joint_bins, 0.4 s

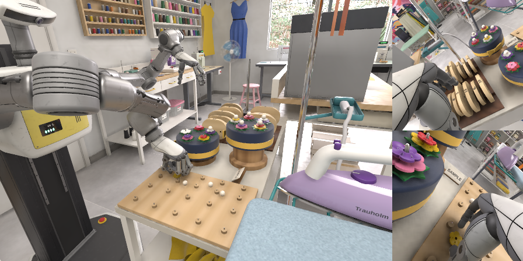R joints 99 20 -95 102 -122 79 -67, 512 93 23, -1 0 -100, 100 -4 -1, 21, tips 15 24 122, 17 76 123, 7 47 80, -11 43 71. L joints -10 78 50 114 -94 96 -168, 403 502 270, 0 0 -100, -100 0 0, 104, tips 9 10 133, 25 -112 135, 6 -113 135, -11 -113 131. Torso joints 581. Base. Camera 831 -468 452, -36 85 -38, 93 37 -5

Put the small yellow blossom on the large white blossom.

126 126 127 127 126 127 129 52 128 128 128 128 128 128 128 128 128 128 128 128 128 128 128 128 128 128 128 255 128 128 128 128 128 128 128 128 128 128 128 128 128 128 128 128
